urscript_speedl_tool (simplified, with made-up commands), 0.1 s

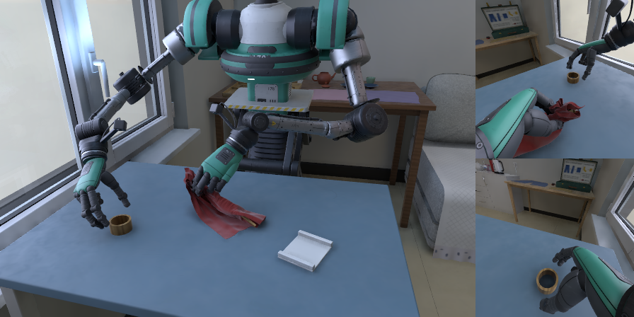R -307 433 723, 46 88 -14, -30 0 -95, 77, tips 15 1 124, 24 92 125, 7 92 125, -10 40 66, -21 40 59. L -108 418 803, -44 87 23, 46 -1 89, 1, tips 15 -38 126, 25 -55 127, 7 -53 127, -10 -43 56, -22 -42 51. Base. Camera 478, -1 39 92, 100 3 0

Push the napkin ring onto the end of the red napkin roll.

right: speedl(in_tool([0.000, -0.003, 0.078, 0.00, 0.00, 0.00]), a=5)
right: rq_move(52)
right: set_thumb([0.000, 0.000, 0.000])
right: set_index([0.000, 0.000, 0.000])
right: set_middle([0.000, 0.000, 0.000])
right: set_ring([0.000, 0.000, 0.000])
right: set_little([0.000, 0.000, 0.000])
left: speedl(in_tool([0.000, 0.000, 0.000, 0.00, 0.00, 0.00]), a=5)
left: rq_move(255)
left: set_thumb([0.000, 0.000, 0.000])
left: set_index([0.000, 0.000, 0.000])
left: set_middle([0.000, 0.000, 0.000])
left: set_ring([0.000, 0.000, 0.000])
left: set_little([0.000, 0.000, 0.000])
set_base([0.000, 0.000, 0.00])
